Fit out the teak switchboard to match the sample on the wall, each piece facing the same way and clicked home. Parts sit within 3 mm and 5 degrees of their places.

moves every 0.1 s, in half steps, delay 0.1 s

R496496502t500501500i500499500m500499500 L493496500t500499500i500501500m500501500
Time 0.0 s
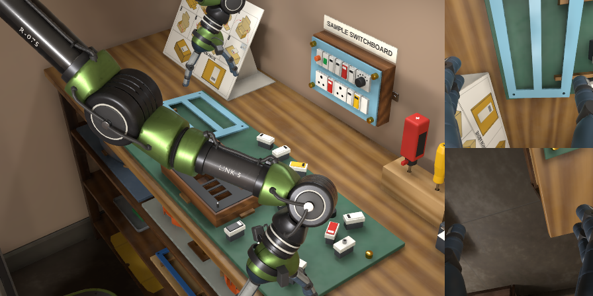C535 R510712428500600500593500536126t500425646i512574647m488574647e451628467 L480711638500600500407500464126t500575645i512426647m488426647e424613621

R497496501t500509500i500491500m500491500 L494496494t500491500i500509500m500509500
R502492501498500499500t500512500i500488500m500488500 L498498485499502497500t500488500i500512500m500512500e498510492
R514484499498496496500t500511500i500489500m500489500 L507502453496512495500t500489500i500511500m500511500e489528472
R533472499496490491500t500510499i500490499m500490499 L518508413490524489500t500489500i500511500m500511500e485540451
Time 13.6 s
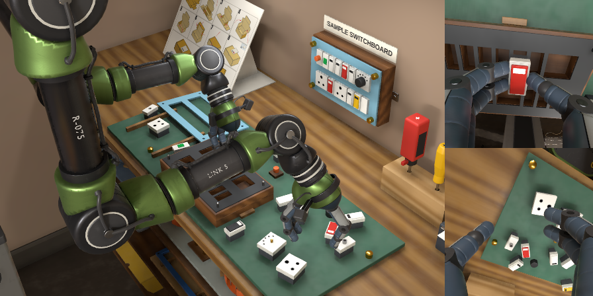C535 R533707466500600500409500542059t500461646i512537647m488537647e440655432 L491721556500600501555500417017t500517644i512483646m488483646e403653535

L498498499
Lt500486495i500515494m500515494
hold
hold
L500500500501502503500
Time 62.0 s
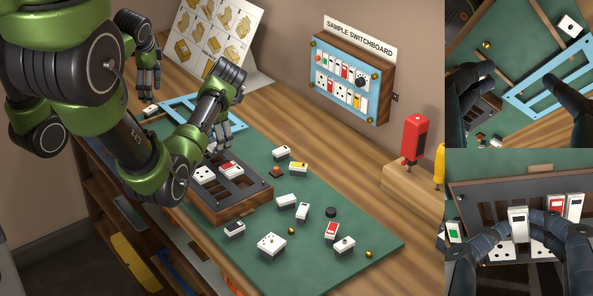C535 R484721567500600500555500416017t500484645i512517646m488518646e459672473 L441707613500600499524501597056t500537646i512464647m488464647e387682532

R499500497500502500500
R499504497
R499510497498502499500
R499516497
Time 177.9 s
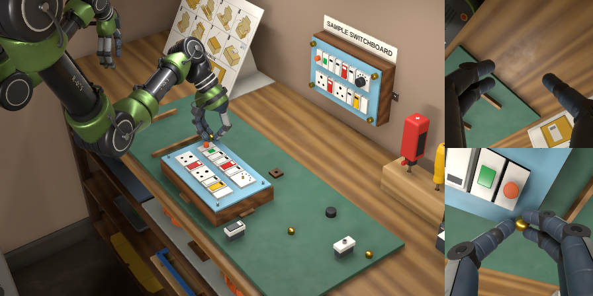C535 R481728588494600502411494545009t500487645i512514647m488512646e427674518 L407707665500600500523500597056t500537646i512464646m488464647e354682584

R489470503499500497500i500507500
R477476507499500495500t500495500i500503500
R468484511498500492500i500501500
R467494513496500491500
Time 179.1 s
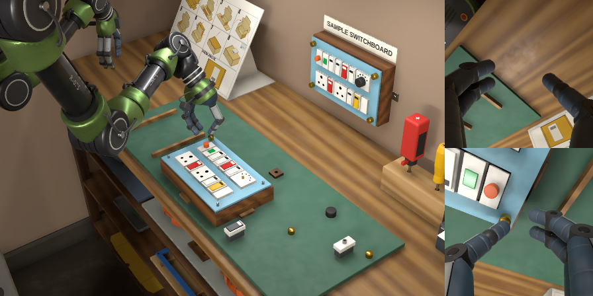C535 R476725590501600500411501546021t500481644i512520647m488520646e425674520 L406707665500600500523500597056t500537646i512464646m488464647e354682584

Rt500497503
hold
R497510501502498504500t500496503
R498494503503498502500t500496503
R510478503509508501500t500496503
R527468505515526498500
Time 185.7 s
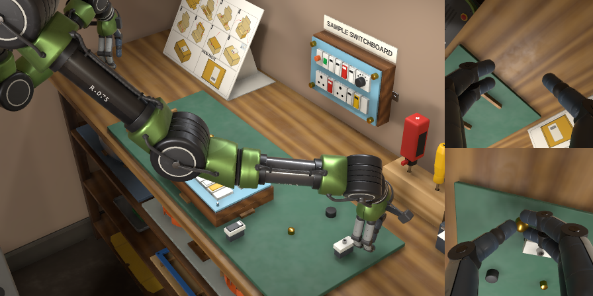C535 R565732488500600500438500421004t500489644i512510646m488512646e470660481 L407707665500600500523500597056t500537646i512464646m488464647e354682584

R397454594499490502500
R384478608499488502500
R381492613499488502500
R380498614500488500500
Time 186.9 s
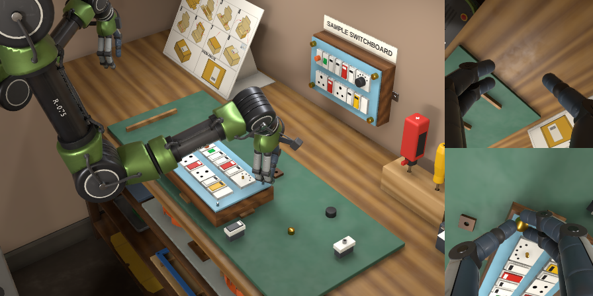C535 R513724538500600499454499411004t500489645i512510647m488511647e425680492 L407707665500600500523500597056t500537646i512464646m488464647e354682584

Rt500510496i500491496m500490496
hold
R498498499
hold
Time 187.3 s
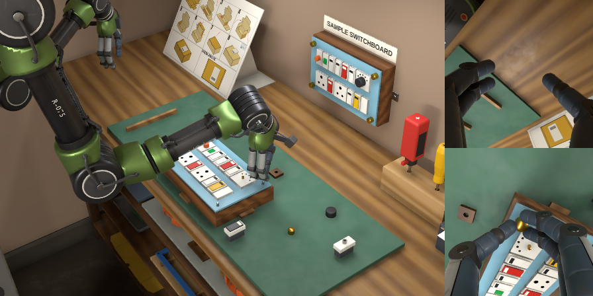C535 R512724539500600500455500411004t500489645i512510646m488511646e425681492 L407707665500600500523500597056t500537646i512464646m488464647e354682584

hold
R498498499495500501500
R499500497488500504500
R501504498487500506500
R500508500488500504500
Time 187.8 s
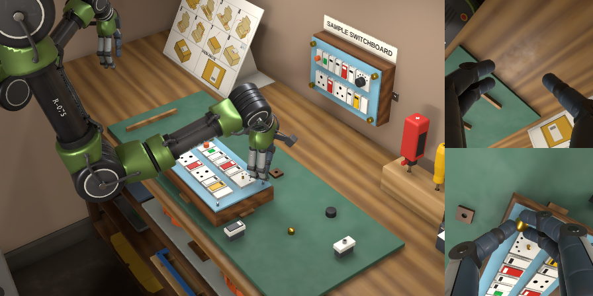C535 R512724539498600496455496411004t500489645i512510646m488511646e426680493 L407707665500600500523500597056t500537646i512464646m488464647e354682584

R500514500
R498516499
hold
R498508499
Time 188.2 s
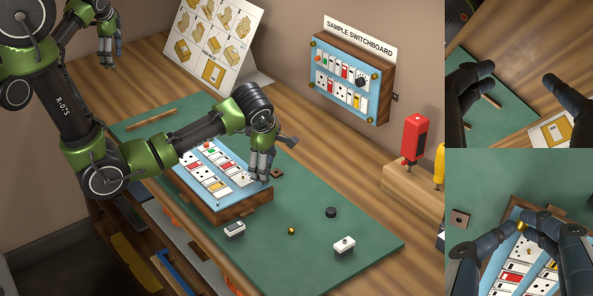C535 R512727539497600492455491411004t500489645i512510646m488511646e428680494 L407707665500600500523500597056t500537646i512464646m488464647e354682584

R498504499500500500500
hold
hold
hold
R498500499t500507497i500494497m500492496
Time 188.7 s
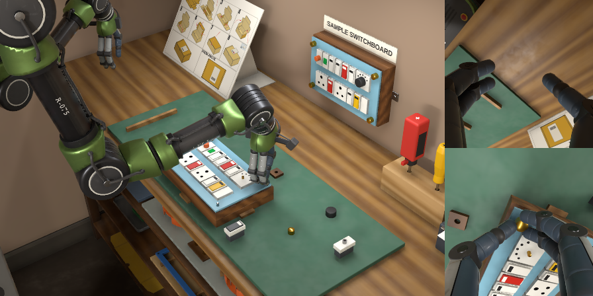C535 R512727539497600492455491411004t500489645i512510646m488511646e428680494 L407707665500600500523500597056t500537646i512464646m488464647e354682584

Rt500502499i500498499m500497499
R498502499t500499500i500501500m500501500
R498498499t500498500i500502500m500503500
R498486499t500497500i500503500m500504500
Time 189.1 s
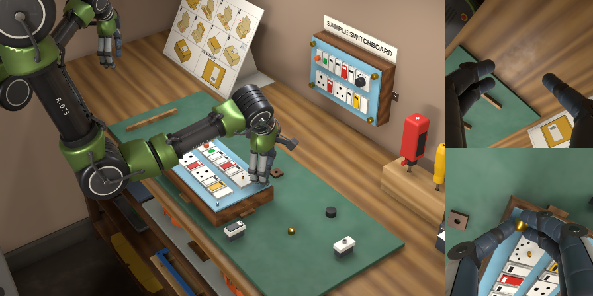C535 R512728539497600492455491411006t500487645i512511646m488512646e428680494 L407707665500600500523500597056t500537646i512464646m488464647e354682584

R498474496t500496500i500504500m500504500
R493472489504500498500t500494500i500509500m500507500
R488476477509500496500t500495500i500507500m500505500
R482488468512500496500i500504500m500503500
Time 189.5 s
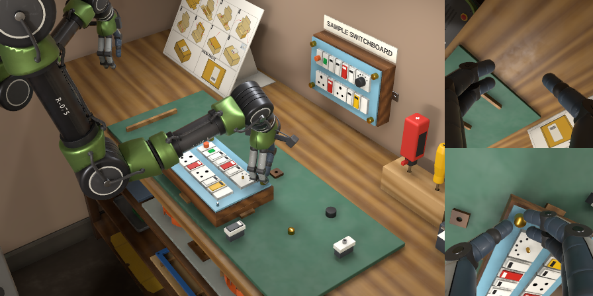C535 R512724539497600493455492411018t500482645i512517646m488518646e426680493 L407707665500600500523500597056t500537646i512464646m488464647e354682584

R481494465513500494500
R487506476510500495500t500499500
R491516488
R496524495
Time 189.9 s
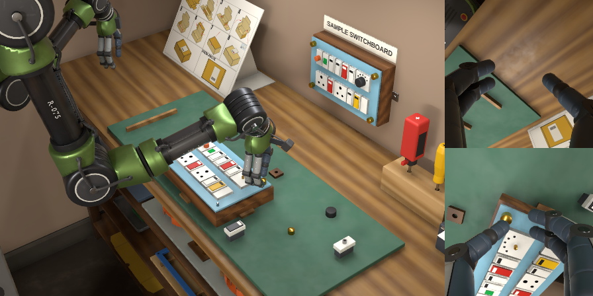C535 R510724534500600499455499411022t500480645i512519646m488520646e421681490 L407707665500600500523500597056t500537646i512464646m488464647e354682584

R498524499
hold
hold
Rt500497502
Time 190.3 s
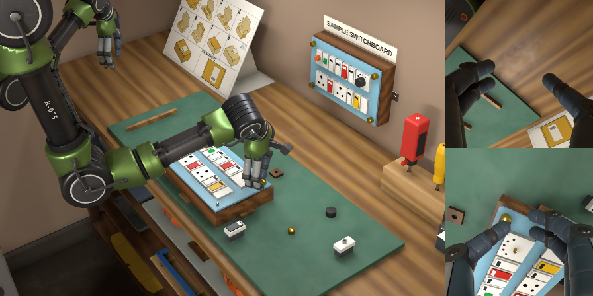C535 R510725534501600501455502411020t500482644i512519646m488520646e420681490 L406707665500600500523500597056t500537646i512464646m488464647e354682584

hold
Rt500496503
Rt500495503
R497508493t500487503i500507500m500506500
R497492493t500485503
R510484492t500484503
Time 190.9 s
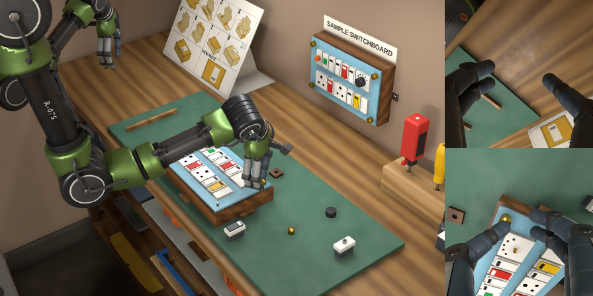C535 R510725534501600501455502411024t500480644i512522646m488522647e420681490 L406707665500600500523500597056t500537646i512464646m488464647e354682584

R535484488t500485502m500503500
R572486478499498502500t500499500
R607492466499496502500t500505499
R635494458500494500500t500507499
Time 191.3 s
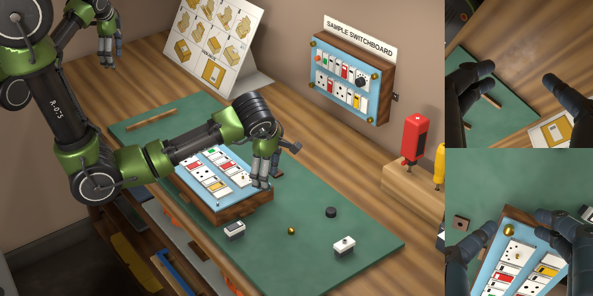C535 R519723531500600500455500410040t500468647i512526646m488526647e429680491 L407707665500600500523500597056t500537646i512464646m488464647e354682584

R650496453500494500500
R646506452500494500500t500502499
R632520456
R600528467499496497500
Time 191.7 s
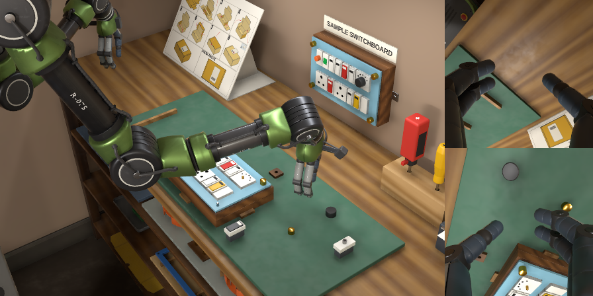C535 R540724525499600500458500409036t500473646i512526646m488526647e446675493 L407707665500600500523500597056t500537646i512464646m488464647e354682584

R559524480
R526514492
R507506497
hold
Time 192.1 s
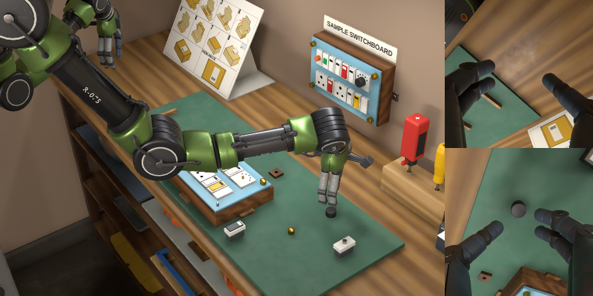C535 R551728521500600500459500409036t500473645i512526646m488526647e458668493 L407707665500600500523500597056t500537646i512464646m488464647e353682584

hold
hold
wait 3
R495498501
hold
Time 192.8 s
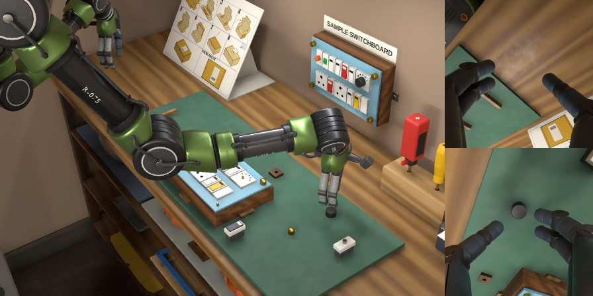C535 R551728521500600500459500409036t500473645i512526646m488526647e458668493 L407707665500600500523500597056t500537646i512464646m488464647e353682584

R497498501
hold
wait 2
R497506501
R497516501
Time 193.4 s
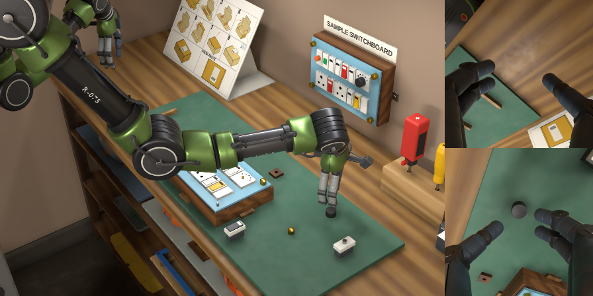C535 R551728521500600500459500409036t500473645i512526646m488526647e458668493 L407707665500600500523500597056t500537646i512464646m488464647e353682584

R499536502
R499550502
R499556502
R498550499
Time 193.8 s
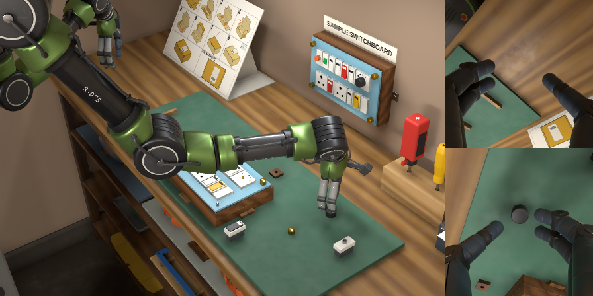C535 R551735522500600500459500409036t500473645i512526646m488526647e459668493 L407707665500600500523500597056t500537646i512464646m488464647e353682584

R498532499
R498516499t500504500i500496500m500496500
Rt500505500i500495500m500495500
R497502501m500495500
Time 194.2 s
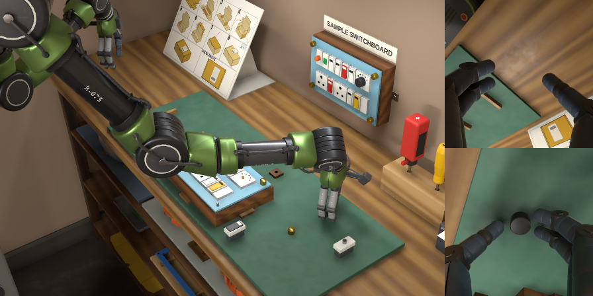C535 R551740522500600500459500409031t500476645i512524646m488524647e460667493 L407707665500600500523500597056t500537646i512464646m488464647e353682584

Rt500505500i500495500m500495500
Rt500505500i500495500m500495500
Ri500495500m500495500
Rt500505500i500495500m500495500
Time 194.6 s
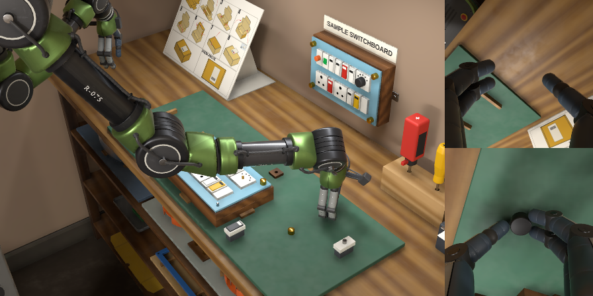C535 R551740522500600500459500409021t500480645i512519647m488519647e460667493 L407707665500600500523500597056t500537646i512464646m488464647e353682584

Rt500499500i500495500m500495500
Rt500505498i500496498m500496498
R498490499t500512495i500492496m500491496
R498474499t500519492i500489495m500489495
R489446503t500517493
R474412508m500488496
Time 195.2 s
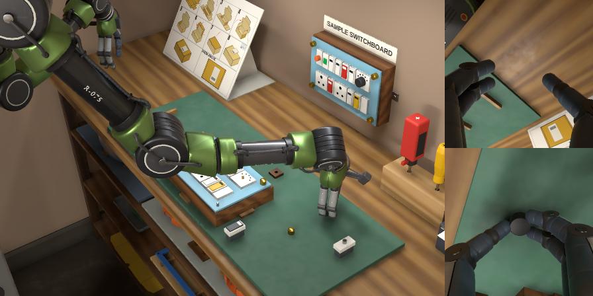C535 R551739522500600500459500409016t500483645i512516646m488516646e459668493 L407707665500600500523500597056t500537646i512464646m488464647e353682584

R443402522t500515494i500488496
R405416538502502501500
R371444551501504503500
R353470558501506503500
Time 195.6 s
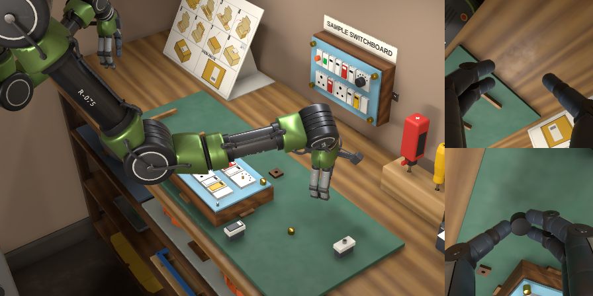C535 R544725525501600500459500409015t500484644i512516646m488516646e451672493 L407707665500600500523500597056t500537646i512464646m488464647e353682584

R346488561
R345496563500504500500
R352500560500504500500
R365500554499504502500
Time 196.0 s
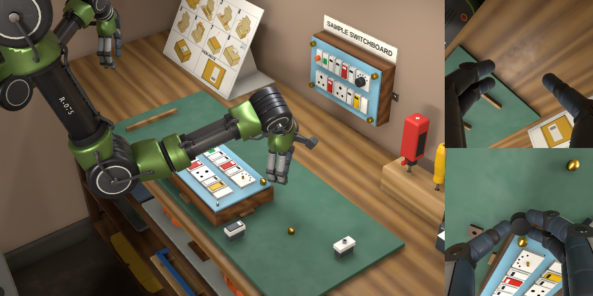C535 R520722535500600500457500410015t500484644i512516646m488516646e431679493 L407707665500600500523500597056t500537646i512464646m488464647e354682584

R396500540501504503500
R435498526
R468498511
hold
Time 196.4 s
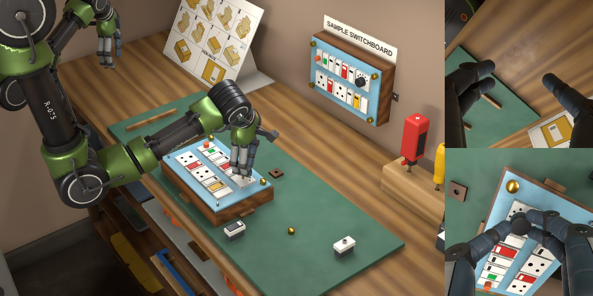C535 R501722543500600500455500411015t500484644i512516646m488516646e416682489 L407707665500600500523500597056t500537646i512464646m488464647e354682584

hold
R498500499
hold
hold
R498498499497500501500
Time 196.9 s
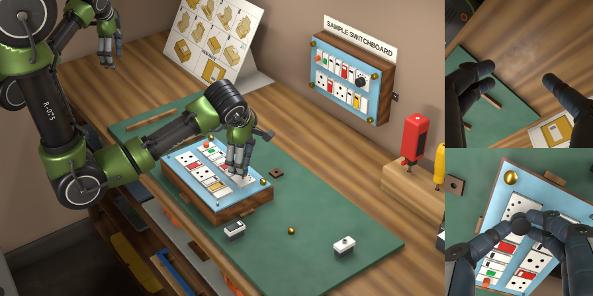C535 R500722543500600500455500411015t500484644i512516646m488516646e416682489 L407707665500600500523500597056t500537646i512464646m488464647e354682584

R498500499495500501500
R500504500492500502500
R500512500
R500516500t500514495m500487495
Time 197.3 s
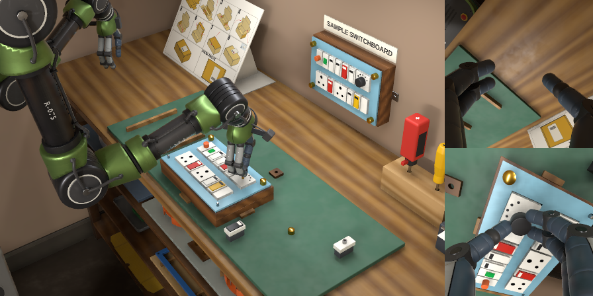C535 R500722543499600497455497411015t500484644i512516646m488516646e417682490 L407707665500600500523500597056t500537646i512464646m488464647e354682584

R498520499
R497516498
R497510498
R498504499
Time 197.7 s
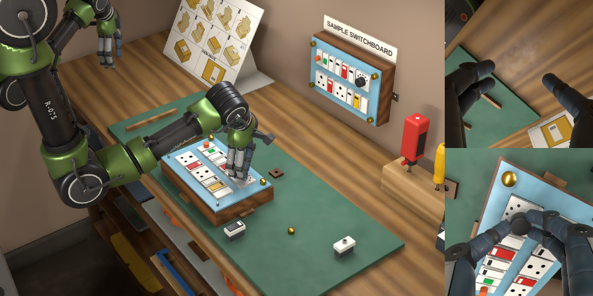C535 R500725543498600496455496411015t500483644i512516646m488516646e417682490 L407707665500600500523500597056t500537646i512464646m488464647e354682584

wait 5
R499498497
hold
hold
R499502497t500507498i500494498m500493498
Rt500499500i500499500m500499500
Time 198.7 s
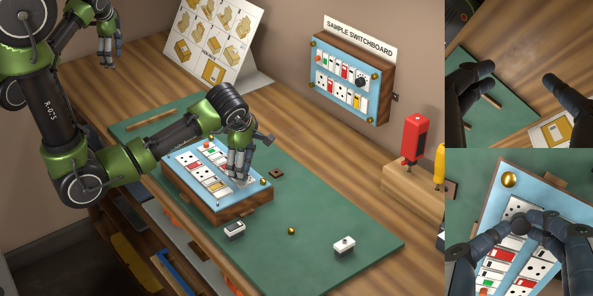C535 R500725543499600496455496411015t500483644i512516646m488516646e417682490 L407707665500600500523500597056t500537646i512464646m488464647e354682584

Rt500499500i500502500m500502500
R498498499t500498500i500503500m500503500
R498488499t500497500i500504500m500504500
R498476496t500493500i500507500m500508500
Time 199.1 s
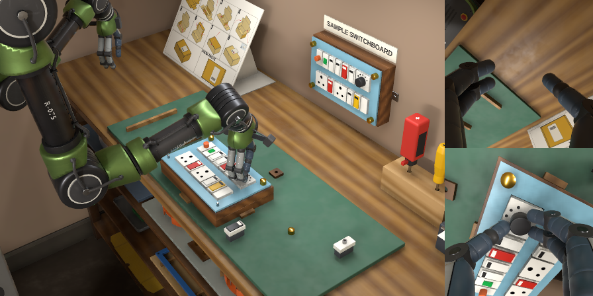C535 R500726543499600496455496411020t500481645i512518646m488518647e417682490 L407707665500600500523500597056t500537646i512464646m488464647e354682584

R492472486501500498500t500493500
R486476473504500498500i500505500
R481486463505500499500
R480496460507500497500
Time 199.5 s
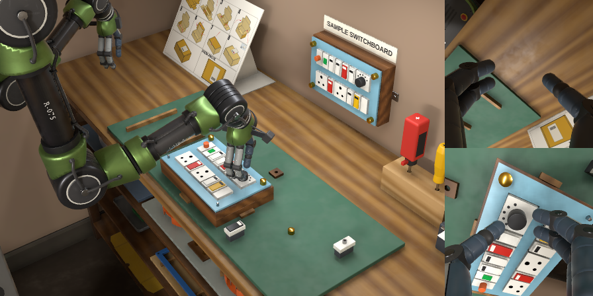C535 R499722541499600497455497411034t500474645i512525646m488525647e416682489 L407707665500600500523500597056t500537646i512464646m488464647e354682584

R485508470
R491522483
R496526495
R498526499
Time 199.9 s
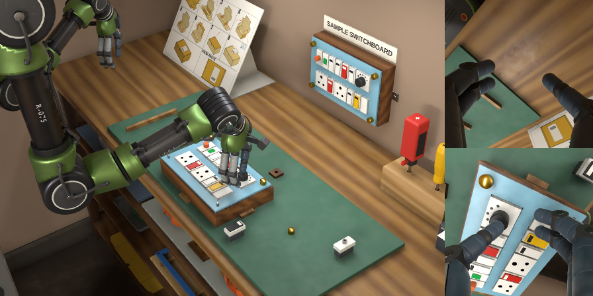C535 R497723536501600500455500411035t500473645i512526646m488526647e411682486 L407707665500600500523500597056t500537646i512464646m488464647e354682584

R497526498t500498501
R496524495
Rt500496503
hold
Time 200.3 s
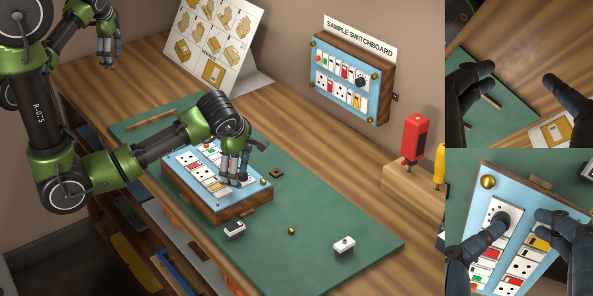C535 R497724537502600502455502411033t500476643i512526646m488526647e410682486 L406707665500600500523500597056t500537646i512464646m488464647e354682584

Rt500495503
Rt500494503
R496514495t500501502i500495500m500495500
R496496495t500502502
R506488487495502504500m500495500
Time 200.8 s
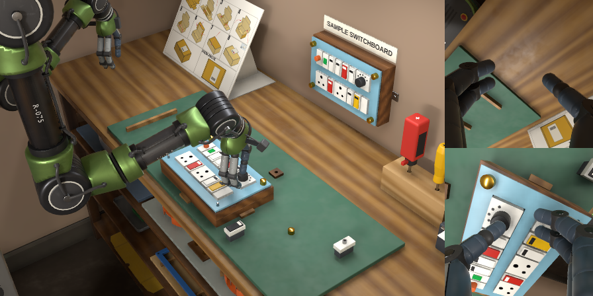C535 R497723537502600502455503411033t500475644i512525646m488525647e410682486 L406707665500600500523500597056t500537646i512464646m488464647e354682584

R519486472495506504500t500502500i500499500m500499500
R547486449497510501500t500508497i500494498m500494498
R574490421499516502500t500515494i500488496m500488496
R598494400500520500500t500501500i500499500m500499500
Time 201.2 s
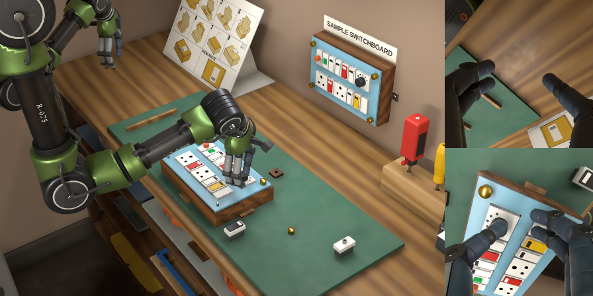C535 R501722532500600500452500413021t500480644i512519646m488519646e414682487 L407707665500600500523500597056t500537646i512464646m488464647e354682584

R609500388500522500500t500502500i500499500m500498500
R607514392500520500500t500493503i500505502m500505502
R597534402498518499500
R570542426498514499500m500503501
